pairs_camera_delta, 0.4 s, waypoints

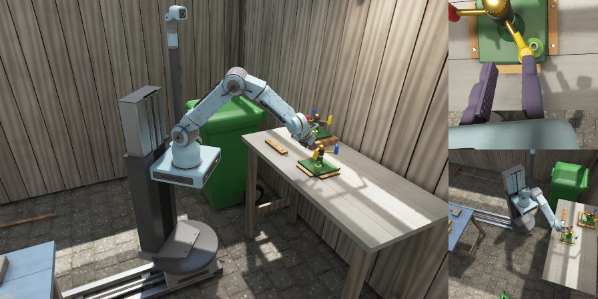R 435 -16 1431, 60 51 62, 52 34 -78, 28. Base. Camera 832, 0 -88 -48

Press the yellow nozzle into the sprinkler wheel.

position x=+24 y=+1 z=-2 rotation rx=-1.0 ry=-14.2 rz=+1.7 | base forward=+0 left=+0 turn_left=+0.0
